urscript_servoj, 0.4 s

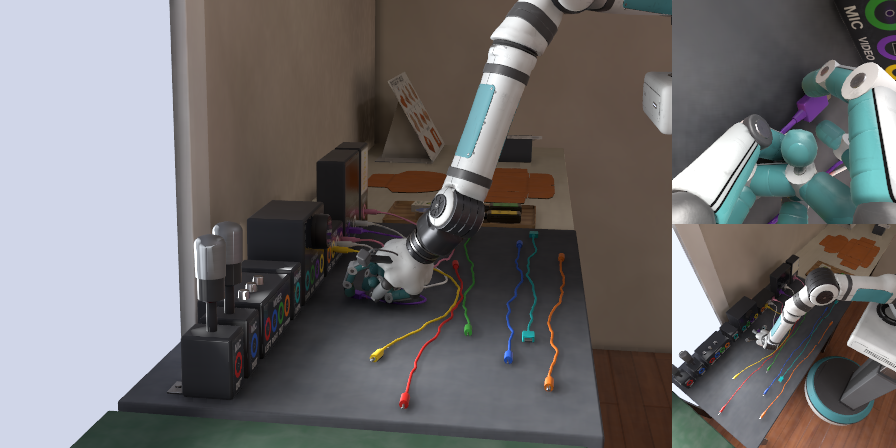R joints -39 74 84 93 -41 39, 635 255 -1, 61 -34 -71, -28 -94 22, 39, tips 0 22 116, 35 -12 147, 21 30 146, 19 -13 94, 24 8 73. Torso joints 813. Base. Camera 360 1984 519, 19 -96 -21, -98 -19 0
servoj([-0.6786, 1.2926, 1.4582, 1.6205, -0.7083, 0.6860])
rq_move(193)
set_thumb([0.000, 0.022, 0.116])
set_index([0.035, -0.012, 0.147])
set_middle([0.021, 0.030, 0.146])
set_ring([0.019, -0.013, 0.094])
set_little([0.024, 0.008, 0.073])
set_torso([0.813])
set_base([0.000, 0.000, 0.0000])

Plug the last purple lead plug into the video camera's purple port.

rq_move(197)
set_thumb([0.000, 0.032, 0.091])
set_index([0.021, -0.007, 0.147])
set_middle([0.014, 0.019, 0.147])
set_ring([0.012, -0.017, 0.093])
set_little([0.021, 0.007, 0.093])
